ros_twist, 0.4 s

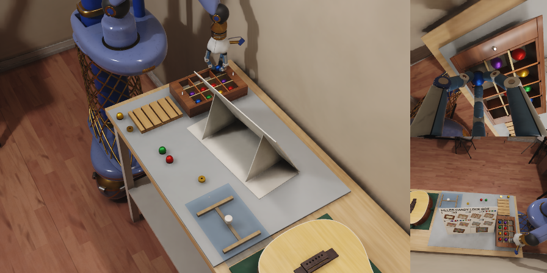R 397 272 90, 1 0 -100, 55 -83 0, 21, tips 0 -19 147, 16 9 147, -16 9 147. Base. Camera 1756 -648 1441, -57 36 -73, 53 85 0

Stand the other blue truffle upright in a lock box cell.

twist: {linear: {x: -0.001, y: -0.005, z: -0.023}, angular: {x: 0.00, y: 0.00, z: 0.00}}
gripper: {position: 0.005}
thumb: {thumb_x: 0.000, thumb_y: 0.000, thumb_z: 0.000}
index: {index_x: 0.000, index_y: 0.000, index_z: 0.000}
middle: {middle_x: 0.000, middle_y: 0.000, middle_z: 0.000}
cmd_vel: {linear: {x: 0.000, y: 0.000}, angular: {z: 0.000}}
